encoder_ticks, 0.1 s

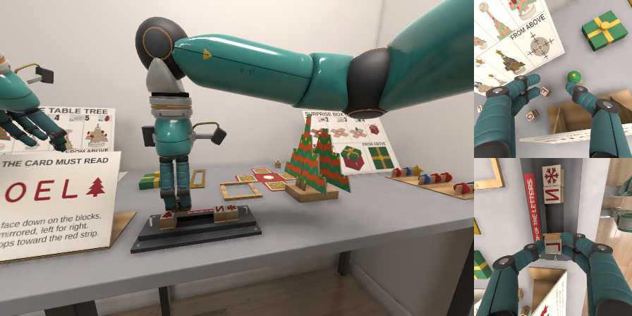R joints 98 31 -63 98 -109 99 84, 482 23 72, 14 0 -99, -99 0 -14, 21, tips 0 -19 145, 12 19 146, -12 19 146. L joints 95 84 -64 110 -116 71 -57, 615 313 170, 59 8 -80, -29 -91 -30, 39, tips 0 29 146, 12 -28 147, -12 -28 146. Torso joints 404. Base. Camera 190 -20 205, 96 -21 -21, -21 -98 0
3165,2401,1335,3164,809,3169,3008,21,0,-19,145,12,19,146,-12,19,146,3124,2999,1321,3302,734,2850,1397,39,0,29,146,12,-28,147,-12,-28,146,404,0,0,2048

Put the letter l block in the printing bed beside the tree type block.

3157,2397,1327,3158,799,3161,3006,6,0,-11,142,12,12,144,-12,12,144,3124,2999,1321,3302,734,2850,1397,39,0,29,146,12,-28,147,-12,-27,146,404,0,0,2048
